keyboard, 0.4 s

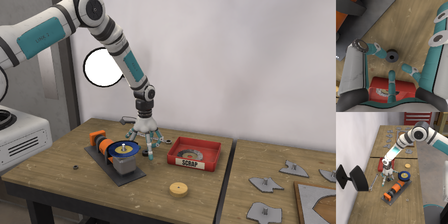R -96 583 1054, -1 100 0, 84 0 54, 48, tips 0 -32 133, 112 -36 129, 19 26 133, -19 26 133, -113 -37 129. Base. Camera 1480, 0 37 93, 100 0 0

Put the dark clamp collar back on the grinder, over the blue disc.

> f17 w1 x1
